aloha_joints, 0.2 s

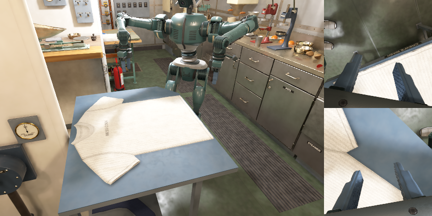R joints 108 42 -115 81 -74 80 -55, 535 -272 1029, -1 0 -100, -100 0 1, 50. L joints 113 44 -123 80 -70 77 -61, 537 306 1037, 0 -1 -100, 100 0 0, 50. Torso joints 444. Base. Camera 1621 402 1490, -80 -31 -52, -36 93 0
[1.979, 0.771, -2.146, 1.396, -1.227, 1.349, -1.066, 0.46, 1.882, 0.738, -2.007, 1.417, -1.300, 1.400, -0.968, 0.46, 0.444, 0.000, 0.000, 0.000]

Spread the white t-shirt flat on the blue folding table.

[1.979, 0.771, -2.146, 1.396, -1.227, 1.350, -1.067, 0.46, 1.883, 0.738, -2.007, 1.418, -1.300, 1.399, -0.966, 0.46, 0.444, 0.003, -0.026, 0.034]
